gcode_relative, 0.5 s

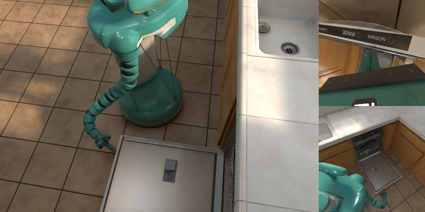R 280 -502 169, 87 30 -39, -46 78 -43, 0. Camera 1096 -596 1925, -45 28 -85, 57 82 -4

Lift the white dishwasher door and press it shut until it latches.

G91 G1 X-19.3 Y-4.3 Z-13.3 A1.8 B1.6 C-2.7 S5.0
